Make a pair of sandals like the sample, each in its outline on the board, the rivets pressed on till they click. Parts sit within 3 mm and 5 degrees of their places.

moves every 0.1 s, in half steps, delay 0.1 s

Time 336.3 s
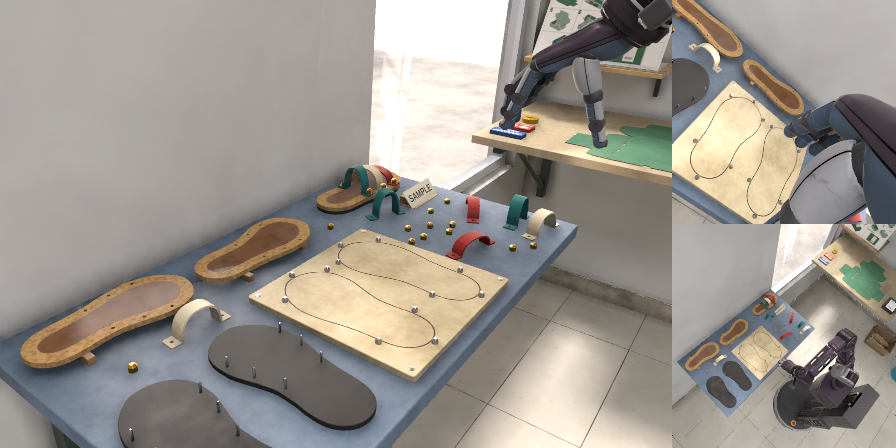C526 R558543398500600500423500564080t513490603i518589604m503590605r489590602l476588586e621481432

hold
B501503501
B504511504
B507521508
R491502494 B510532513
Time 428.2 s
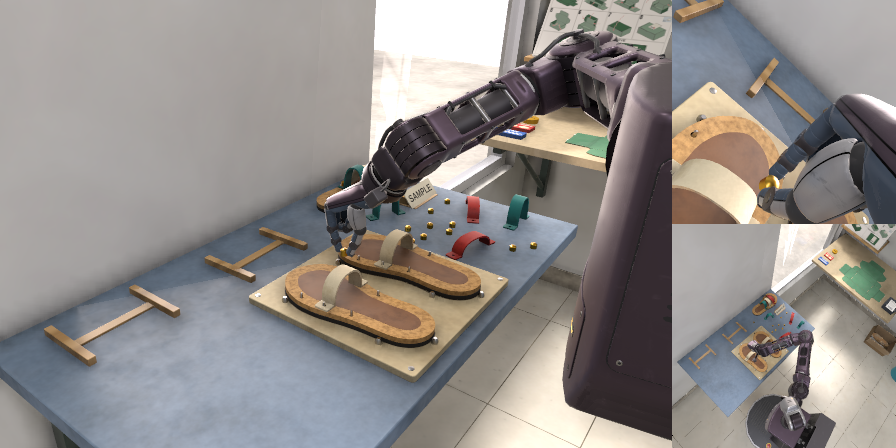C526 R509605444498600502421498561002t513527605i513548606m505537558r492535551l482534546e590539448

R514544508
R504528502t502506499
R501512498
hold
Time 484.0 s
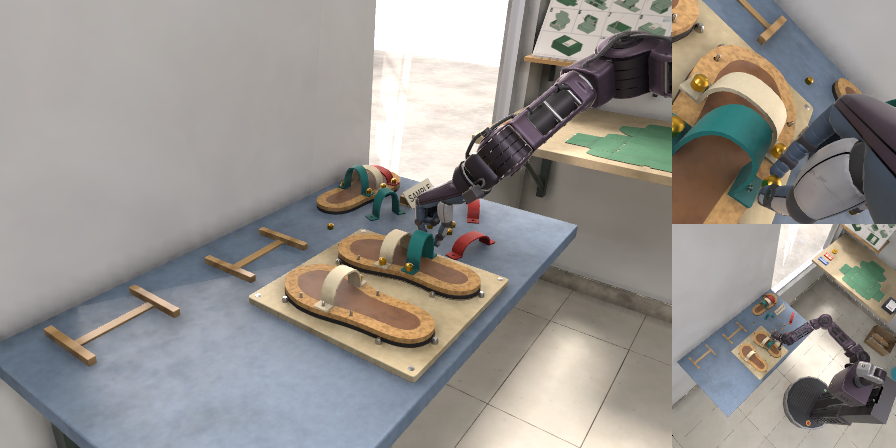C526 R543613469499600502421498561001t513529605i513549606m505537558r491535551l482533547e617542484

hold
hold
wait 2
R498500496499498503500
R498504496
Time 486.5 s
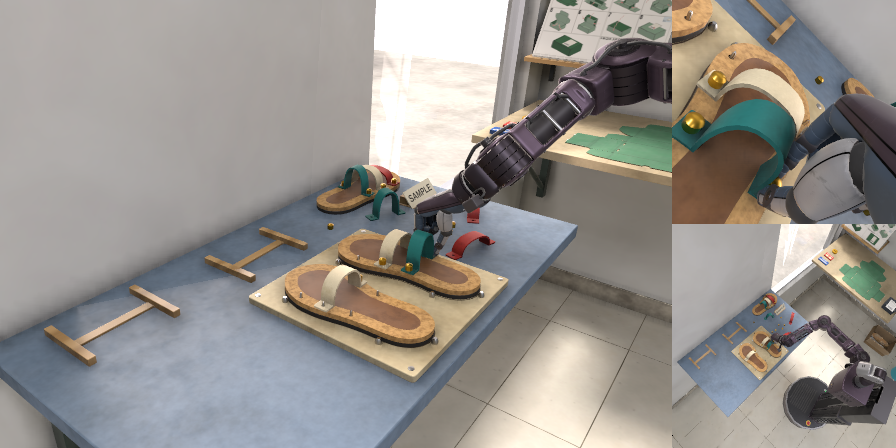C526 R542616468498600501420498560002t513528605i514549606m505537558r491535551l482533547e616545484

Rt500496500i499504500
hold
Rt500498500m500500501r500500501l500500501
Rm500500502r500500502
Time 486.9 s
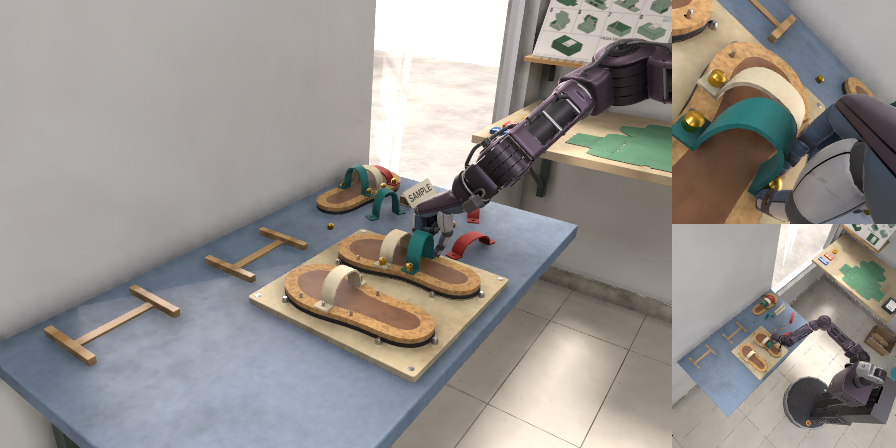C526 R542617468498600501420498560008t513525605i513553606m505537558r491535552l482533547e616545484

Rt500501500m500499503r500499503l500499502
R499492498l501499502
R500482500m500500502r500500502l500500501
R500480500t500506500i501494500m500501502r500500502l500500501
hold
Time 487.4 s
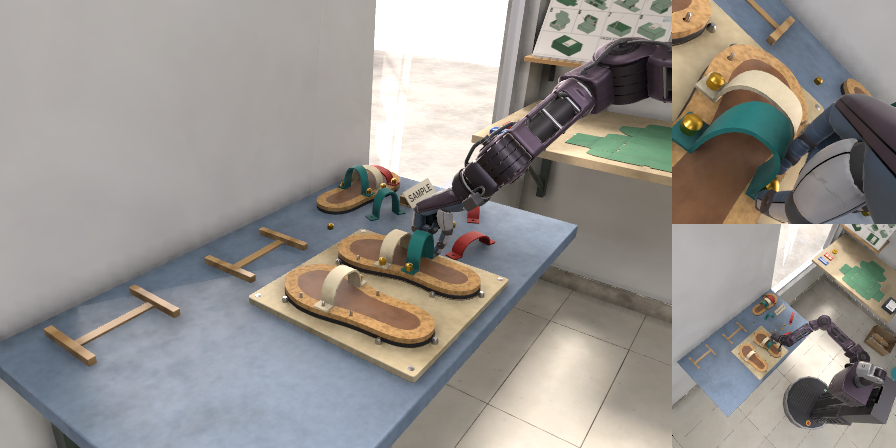C526 R542614468498600501420498560006t513526605i513554606m505536561r491534554l482533549e617543484

Rt500506500i501493500
Rt500506499i501493499
Rt500506499i501494499
Rt500504499i501495499
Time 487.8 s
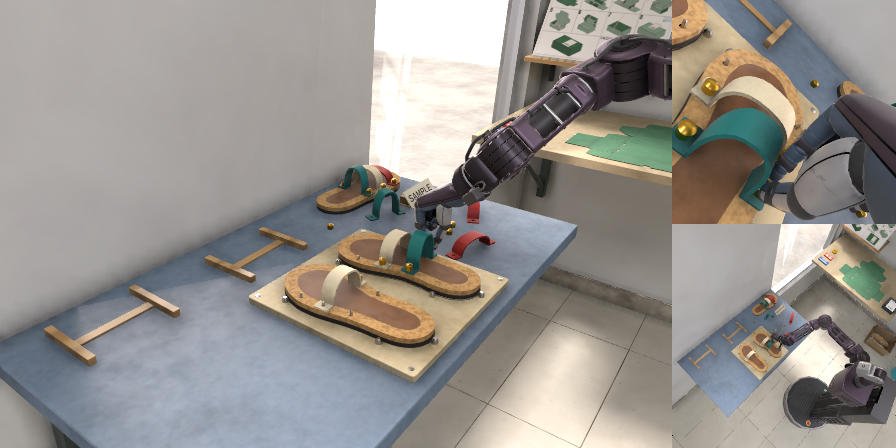C526 R542614468498600501420498560000t513532605i514546606m505537562r491534556l482532550e617543484

R501502497t501513495i502486494m500500498r500500498l501501499
R501506497t500507498i501493498m500500497l501501498
R501512497t501509497i502491497r500500497
R502520499t503521490i504479489m500500497l500500498
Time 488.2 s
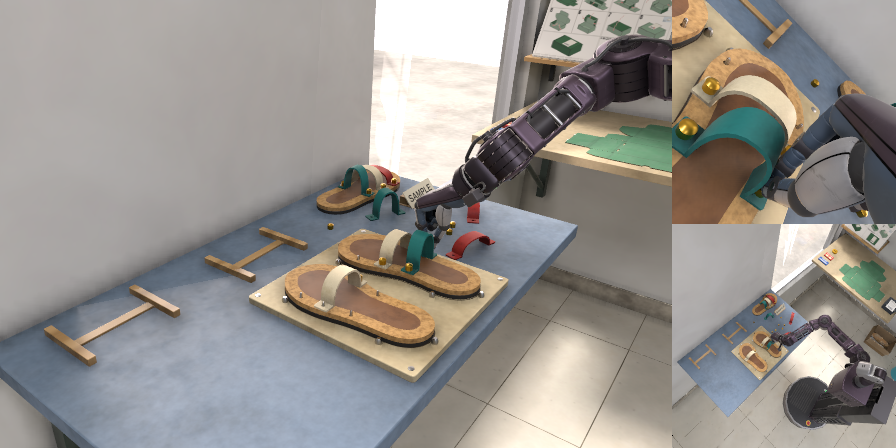C526 R542614468498600501420498560000t513535604i514543605m505537561r491534554l482533549e617544484

R502528499t504526486i505473484r500500498l500500498e496510495
R500536500t503521491i503479489m500500497r500500498
R499538503t503515494i503484493r500500498l500501498
Rt503509497i502490496r500501499
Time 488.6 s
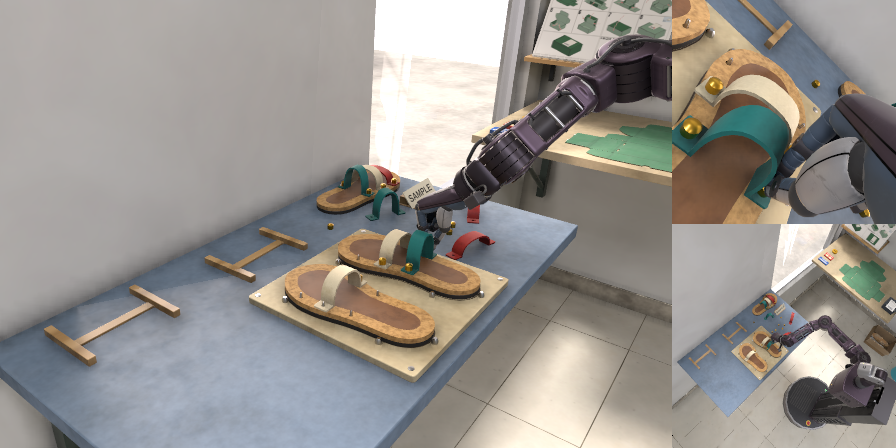C526 R542615468496600501420496560000t511536604i514543605m505537557r491534551l482533546e616544484

Rt502506498i501492497m500500501l501500500
R500538504m500500502r500500501l501499502
hold
R502534504r500500501
R502516504m500500501r500500501
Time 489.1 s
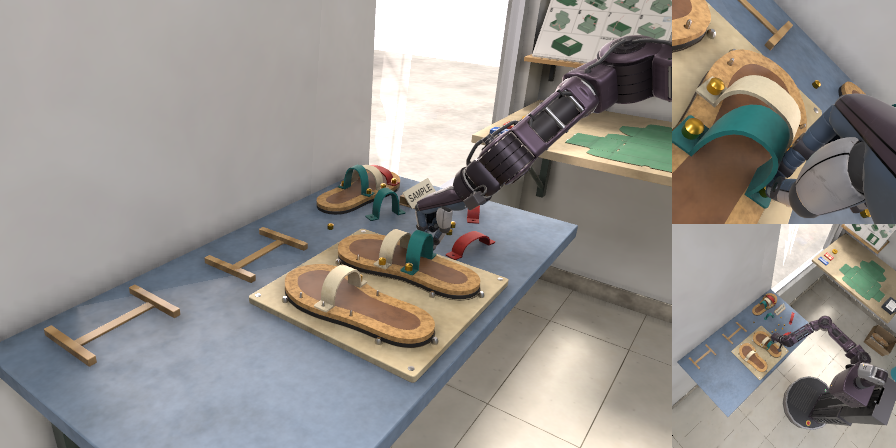C526 R542615467496600501420497560000t510536603i514544606m505537558r492534552l482533547e616544483

R502496504
R502480504
R503462501t502506498i501493497
R503442497t501495502i499505501m500500501r500500501l500500501
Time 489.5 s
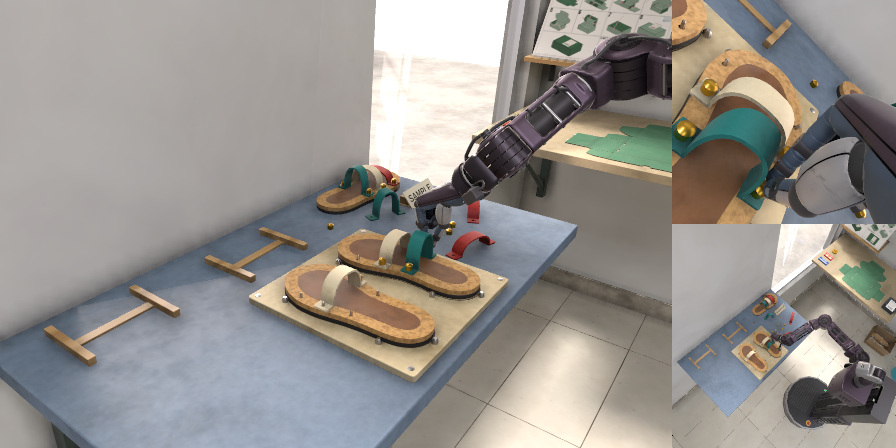C526 R542611469498600501420498560000t511535604i514543605m505537559r492534552l482533547e617541485

R502432495t501472503i498529503m500500503r500500502e503456507
R501442497t500458500i497543499m500500503l500500501
R499460498t501462497i499537497r500500502l500500501
R501480497i501520496l500500501
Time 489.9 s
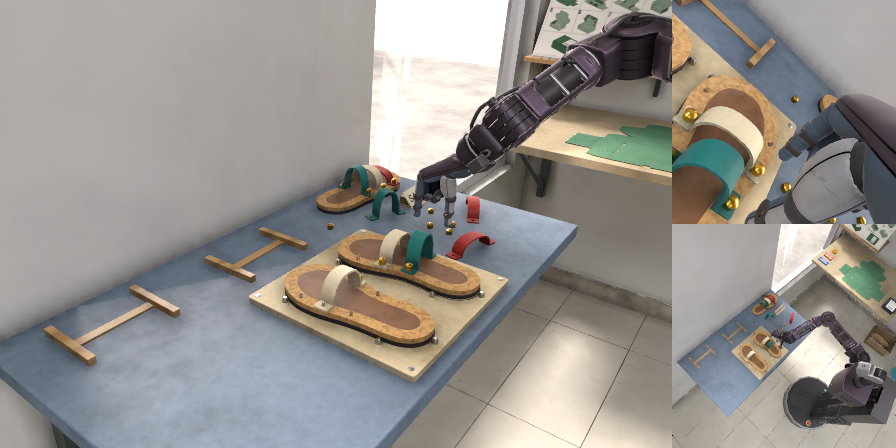C526 R542601468498600501420498560040t512504607i511577607m505537562r492534554l482533548e618535486

Rl500500501
R501498497t500497499l500500501
hold
hold
B502498504
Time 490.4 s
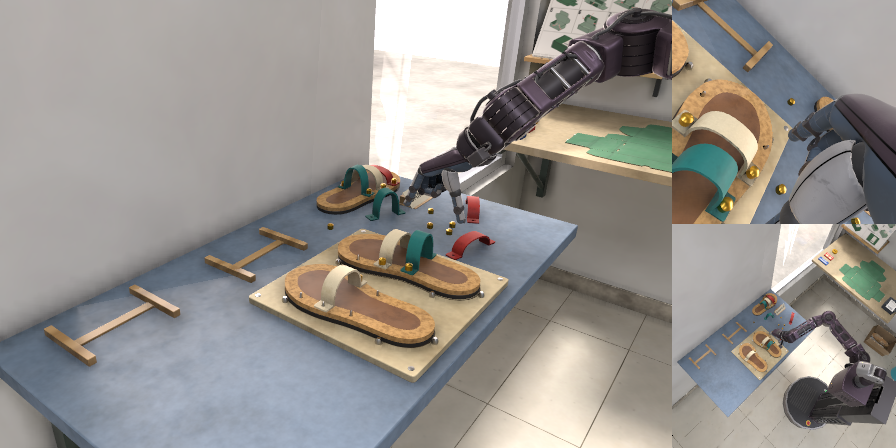C526 R542599468498600501420498560061t513489603i513589604m505537562r492534555l482533550e618534486

B507493516
B514487533
B521481549
B527476561
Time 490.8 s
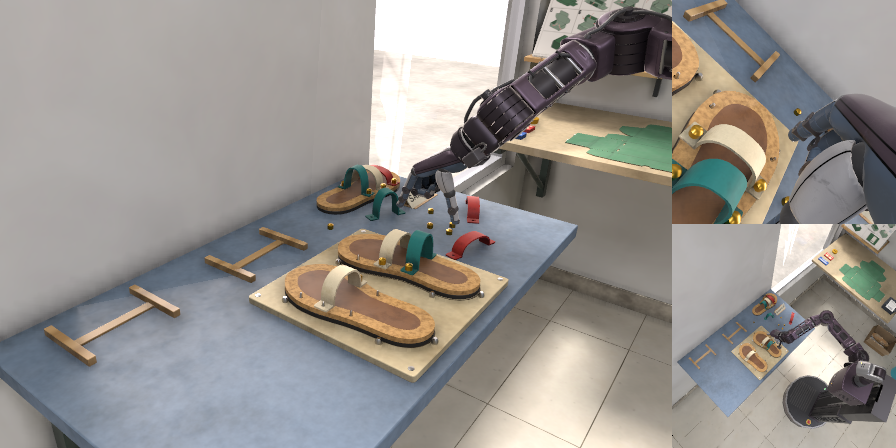C526 R538598465498600501417497556061t513489603i513589604m505537562r492534555l482533550e612534488

B529474566
B530474566
B527477560
B522480551
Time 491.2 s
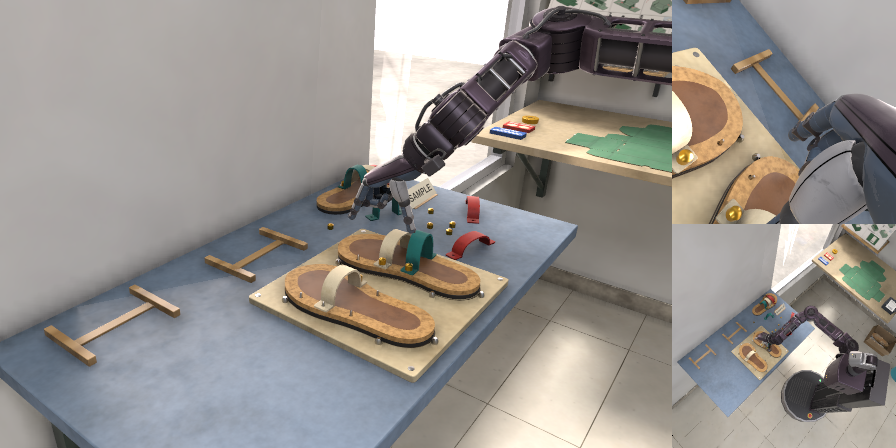C526 R515599454498600500407498538061t513489603i513589604m505537562r492534555l482533550e581534490

B515486537
B508493519
hold
hold
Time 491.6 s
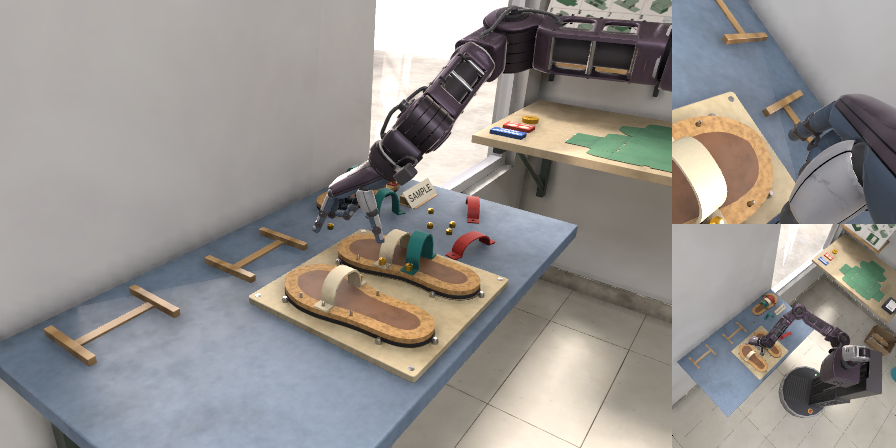C526 R506599447498600500404498529061t513489603i513589604m505537562r492534555l482533550e571534490

hold
hold
hold
hold
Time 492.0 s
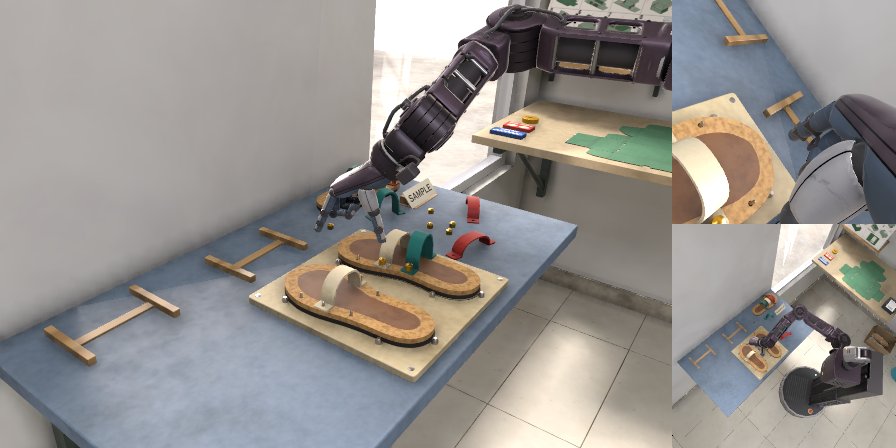C526 R507599447498600500404498529061t513489603i513589604m505537562r492534555l482533550e572534490

hold
R504498498
R515498507
R529496518500498500500
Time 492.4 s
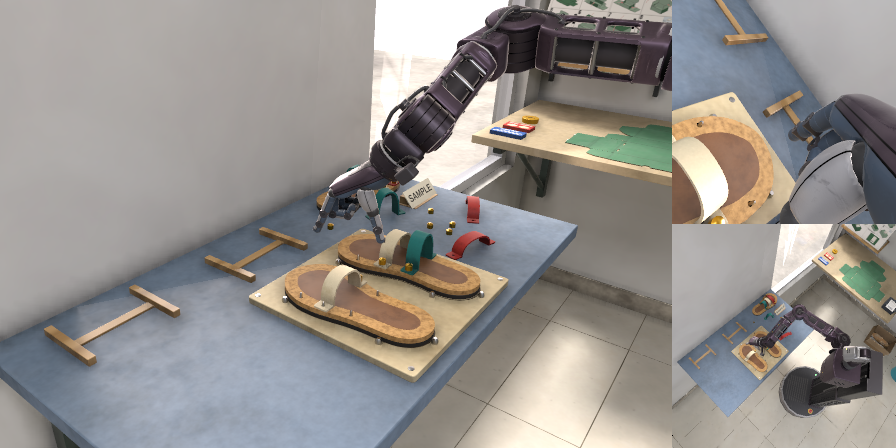C526 R507599447498600500404498529061t513489603i513589604m505537562r492534555l482533550e572534490

R552498535500488500500
R573500547500474500500
R590502560500460500500
R599504566500450498500e603490599
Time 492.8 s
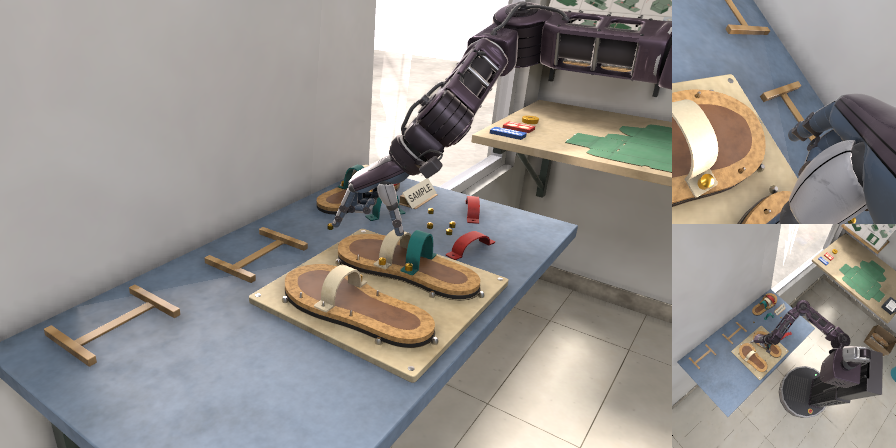C526 R518599455497600500401498517061t513489603i513589604m505537562r492534555l482533550e584533506

R603508567502446498500e612490589
R605512567502444498500e624496580
R605516565500444498500e631504569
R603518565500442498500e636520557
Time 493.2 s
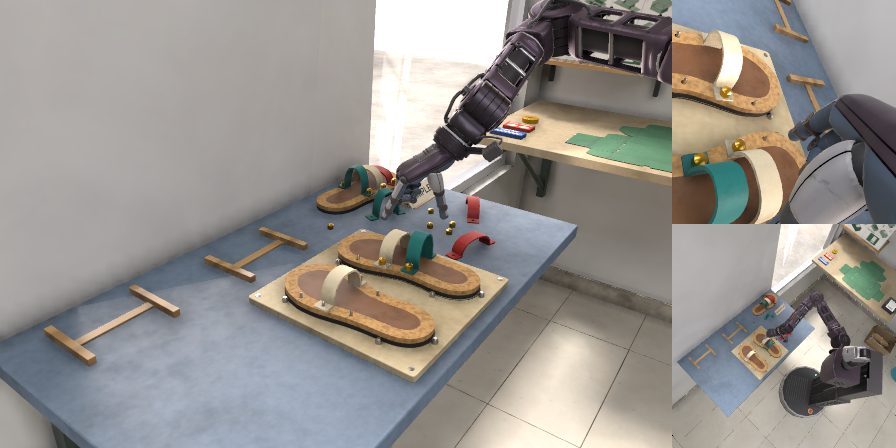C526 R540601469498600500402498478061t513489603i513589604m505537562r492534555l482533550e609532523

R599528566500444498500e629528542
R590534562500450498500e614528524
R571538549500464500500
R555542536500478500500
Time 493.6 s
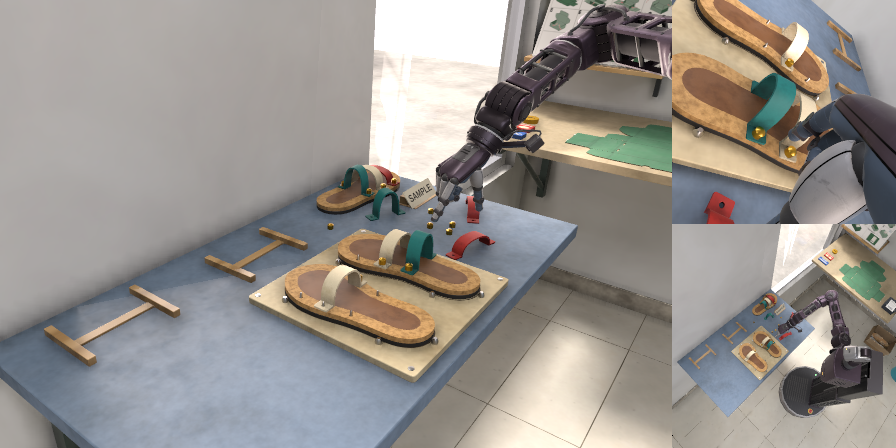C526 R559607483499600499417499445061t513489603i513589604m505537562r492534555l482533550e632538529

R531540520502490500500
R515532509
R504518502
hold
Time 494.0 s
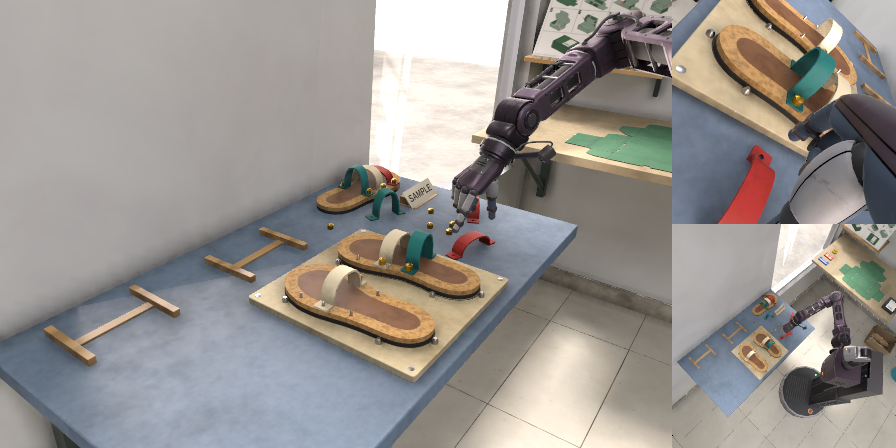C526 R565613487498600499421498439061t513489603i513589604m505537562r492534555l482533550e635539529

hold
hold
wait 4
R498512496500498498500
R498526496
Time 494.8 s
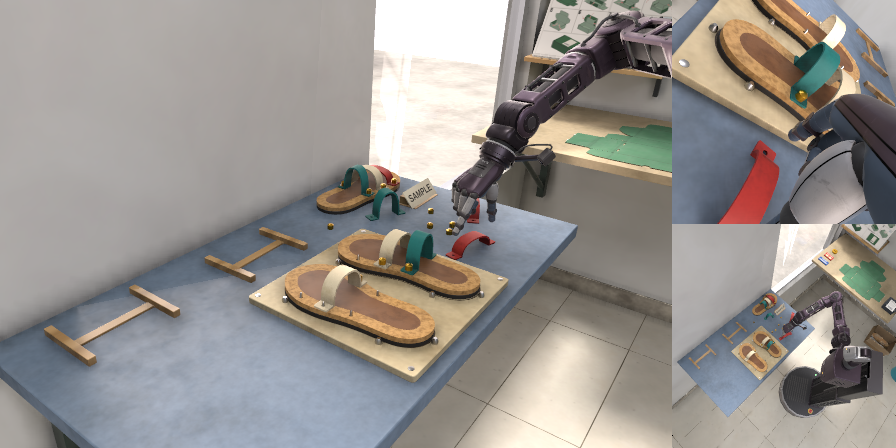C526 R565614487499600500421499439061t513489603i513589604m505537562r492534555l482533550e635539529

R498536496
R500536496t500509501i500495501
R500528496
R500520498t500508501i500494501
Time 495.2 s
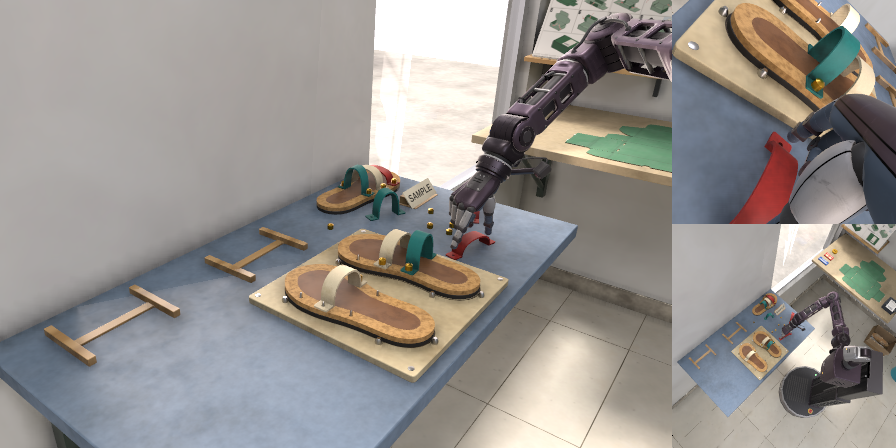C526 R565622487500600499421499438052t513496604i513584605m505537562r492534555l482533550e630540528

R500510498t500506500i500493500
Rt500504501i500495501
Rt500509501i500491502m500500499r500500499l500500499
R502502498t500512501i500488502m500500497r500500497l501500498
hold
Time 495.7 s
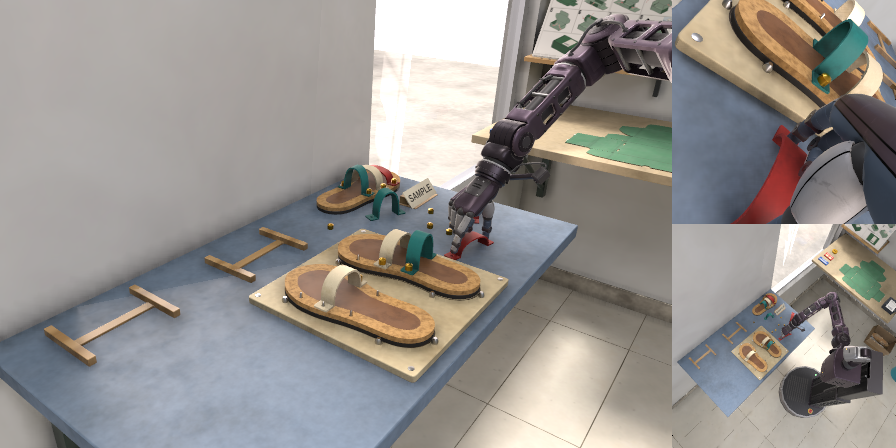C526 R565623487500600499421499438050t512498604i512583605m505537561r492534555l482533549e629541528

Rt501512501i501487502m500500497l501500498
Rm500500497r500500498l500500498
Rr500500498
hold
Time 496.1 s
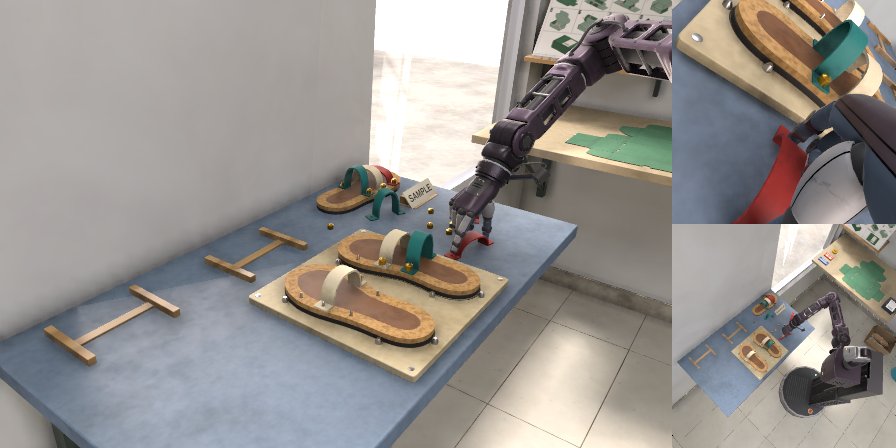C526 R565623487499600499421499438049t513498604i513583605m505537557r492534551l482533546e629541528

R500492498m500500498r500500498l500501498
R498474496
R487446493500496500500
R473420490500492500500m500500498r500501498l500501498
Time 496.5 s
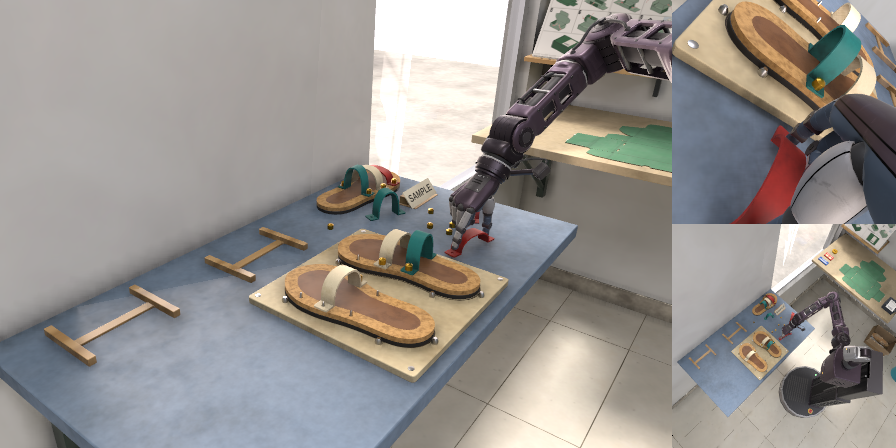C526 R564618487500600499422499438049t513498604i513583605m505537555r492534550l482534544e631540528

R451412481500488500500
R422418475500484500500
R400440469500482500500
R385466464500482500500m500501499r500501499
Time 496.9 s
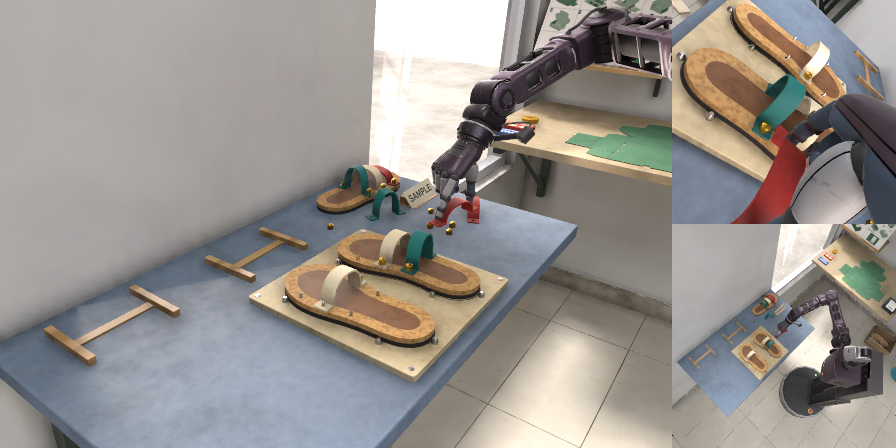C526 R549602482500600499429499430049t513498604i513583605m505537553r492535548l482535543e621536527

R381492462500482500500
R385514464500482500500
R402534468500486500500
R426548475500492502500
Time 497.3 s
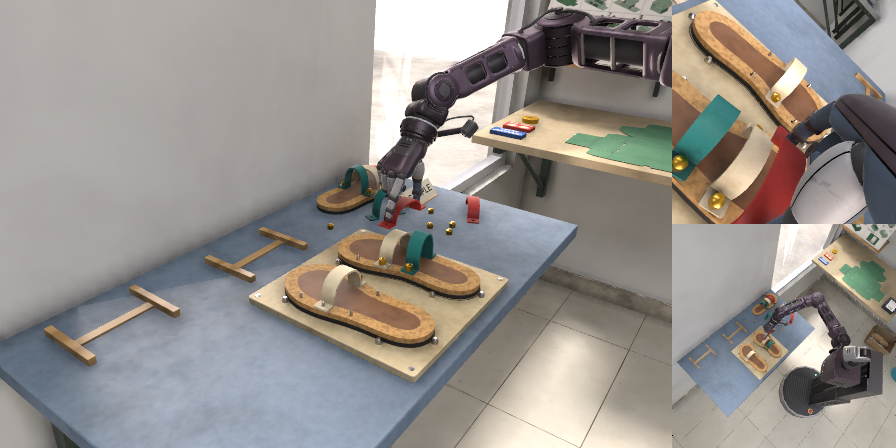C526 R528602476501600499437500422050t513498604i513583605m505538553r492536547l482535543e602537520

R455550485500496502500
R480542493502498502500
R494528498
R500514500
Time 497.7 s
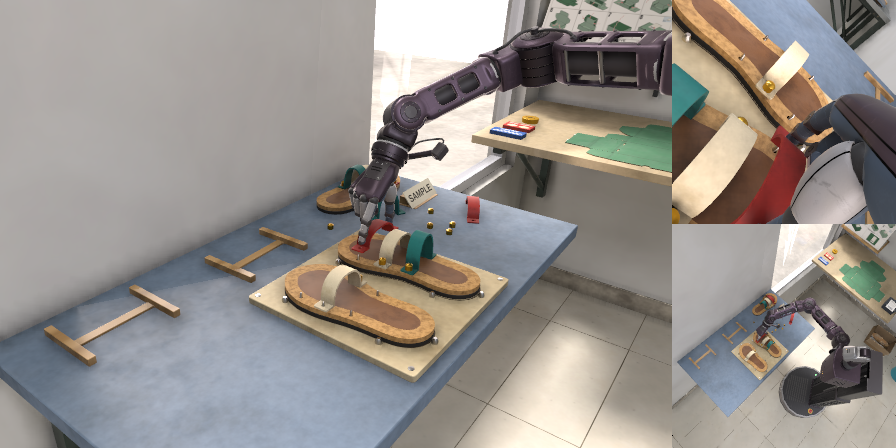C526 R519612473501600499440500420050t513498604i513583605m505538553r492536547l482535543e590545511

hold
hold
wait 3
R504498498
hold
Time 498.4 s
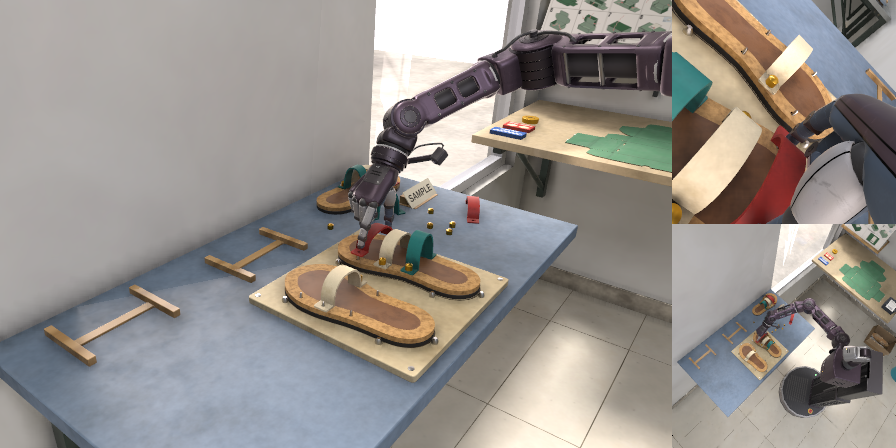C526 R519613473500600499440500420050t513498604i513583605m505538553r492536547l482535543e590545511

hold
R502498498
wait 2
R502500498
R502504500e496496498
R502508498500502500500
R502508498
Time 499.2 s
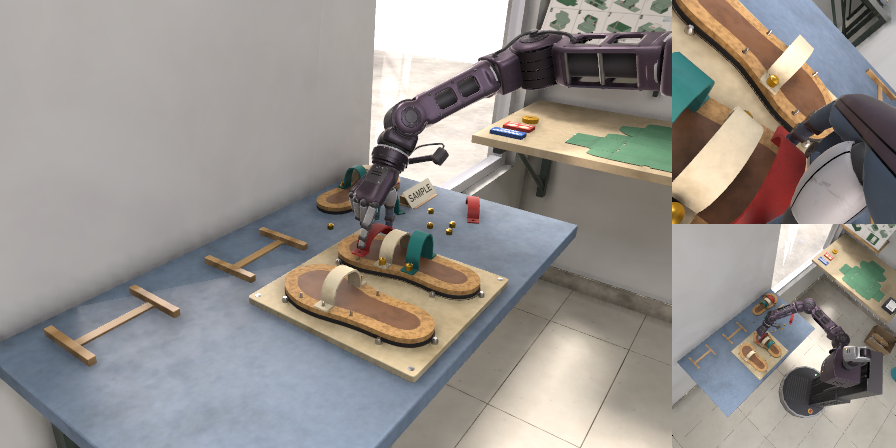C526 R520613474500600499440500420050t513498604i513583605m505538553r492536547l482535543e590545511

R502508498
R502506498
R502506496
hold
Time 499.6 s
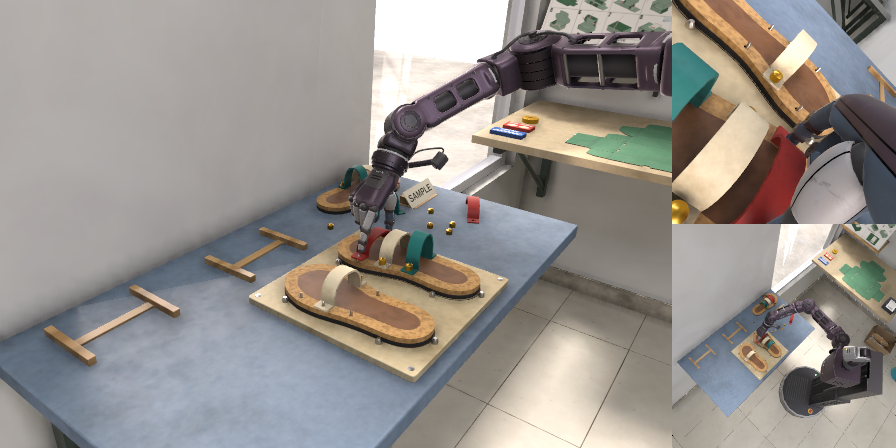C526 R520615473500600499439500421050t513498604i513583605m505538553r492536547l482535543e590546511

hold
hold
Rt501506501i500494501
Rt501500500i500500501
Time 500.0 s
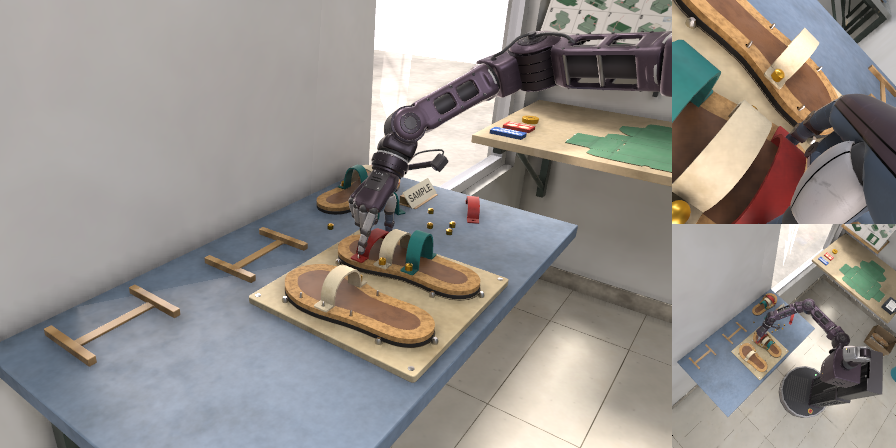C526 R519616473500600499439500421050t513498604i513583605m505538553r492536547l482535543e590546511

Rt500498500i500502500
Rt500496500i500503500
Rt500497500
Rt500498500i500501500m500500501r500500501l500500501
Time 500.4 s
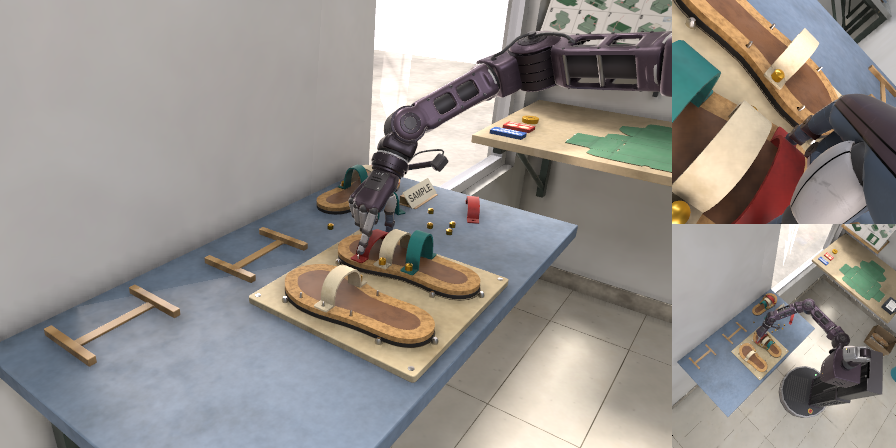C526 R520616473500600499439500421053t513495604i513584605m505538553r492536547l482535543e590546511

R502494500
R502490500
R504480502t500495499i500504499m500499504r500500501l501498502
R510470505t500496499m500499506r500500501l500499502
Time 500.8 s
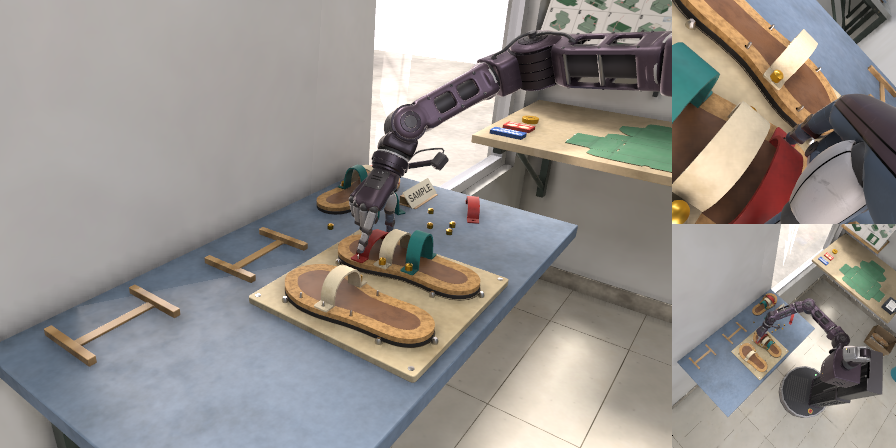C526 R520614474500600499439500421055t513493604i513585605m505538554r492536548l482535544e591545511

R528464524500496500500i500503499m500499506r500498505l501498503
R553466549500488500500m500500505l500499504
R575474571500482500500m500500503r500500503
R588486584500476500500r500500503l500500502
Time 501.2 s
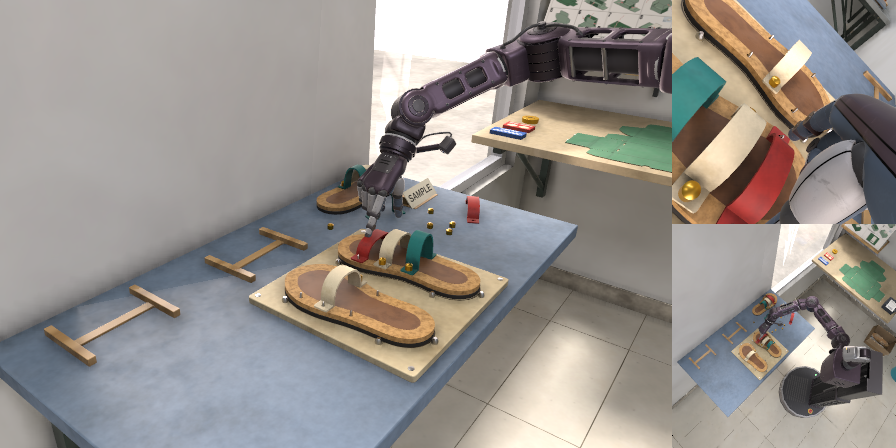C526 R527608481500600499443499418061t513489603i513589604m505537561r492534553l482532548e601542518

R594498588500472500500l500500501e581498539
R594504588500472500500l500500501e574496531
R592510588500472500500
R594514590500472500500
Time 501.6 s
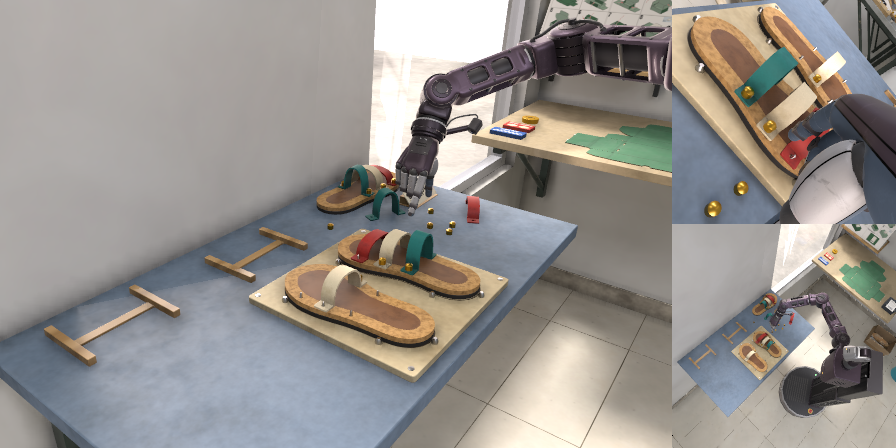C526 R543607497499600500457499410061t513489603i513589604m505537562r492534555l482532549e613542524

R592518590500472500500
R590520588500472498500
R581518579500478498500
R568516564500486498500
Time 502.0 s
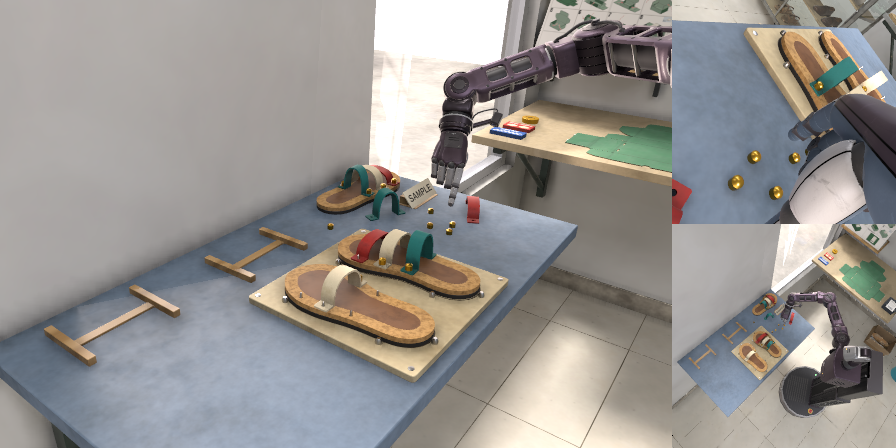C526 R562611516499600499476499403061t513489603i513589604m505537562r492534555l482533550e625542527

R551514549502492500500
R534512532
R519508519
hold
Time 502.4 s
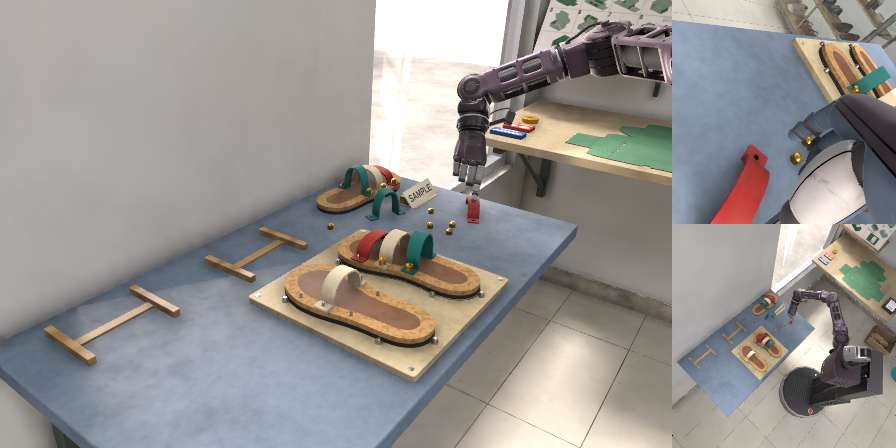C526 R574614528499600499483499401061t513489603i513589604m505537562r492534555l482533550e631543528

hold
hold
hold
hold
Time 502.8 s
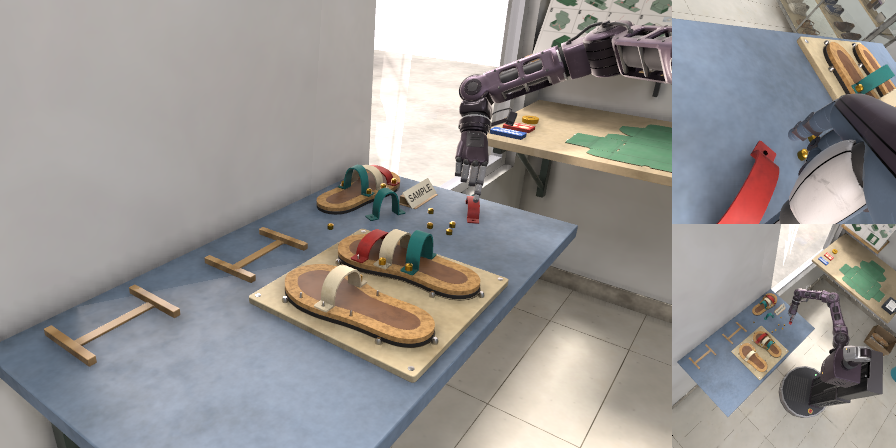C526 R575614528499600499483499401061t513489603i513589604m505537562r492534555l482533550e630543528

R500500496
hold
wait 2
R500512498500500498500
R500526498
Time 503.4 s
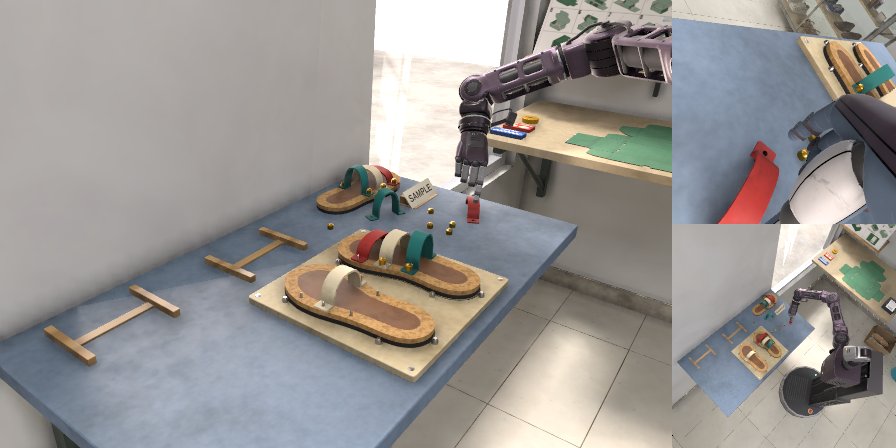C526 R575614528499600499483499401061t513489603i513589604m505537562r492534555l482533550e630543528

R500536498
R500536496498500500500t500505501i500496501
R500528498
R500520498t500507501i500495501
